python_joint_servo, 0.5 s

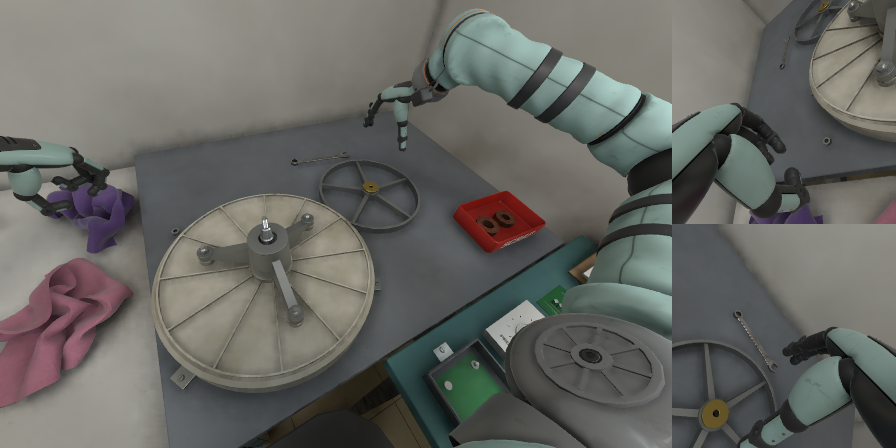R joints 61 97 -34 105 110 -76 45, 539 -389 169, 0 -1 -100, 99 13 0, 81, tips 13 -10 103, 20 89 104, 6 90 105. L joints 85 59 -49 95 117 -82 17, 572 116 139, 0 0 -100, -50 87 0, 11, tips 15 -23 90, 14 -56 92, 5 -37 62. Torso joints 173. Base. Head -30 38. Camera 180 -44 435, 53 -39 -75, -48 -87 11
right.servo_j([1.072, 1.695, -0.593, 1.830, 1.922, -1.335, 0.780])
right.gripper.move(0.081)
right.move_thumb(0.013, -0.010, 0.103)
right.move_index(0.020, 0.089, 0.104)
right.move_middle(0.006, 0.090, 0.105)
left.servo_j([1.475, 1.022, -0.864, 1.652, 2.036, -1.427, 0.291])
left.gripper.move(0.011)
left.move_thumb(0.015, -0.023, 0.090)
left.move_index(0.014, -0.056, 0.092)
left.move_middle(0.005, -0.037, 0.062)
torso.move(0.173)
base.move(0.000, 0.000, 0.000)
head.move(-0.517, 0.666)

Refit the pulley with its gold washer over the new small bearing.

right.servo_j([0.981, 1.690, -0.604, 1.861, 1.846, -1.215, 0.739])
right.gripper.move(0.074)
right.move_thumb(0.013, -0.005, 0.105)
right.move_index(0.020, 0.080, 0.105)
right.move_middle(0.005, 0.083, 0.105)
left.servo_j([1.474, 1.020, -0.865, 1.651, 2.034, -1.426, 0.291])
left.move_middle(0.005, -0.036, 0.062)
head.move(-0.519, 0.665)
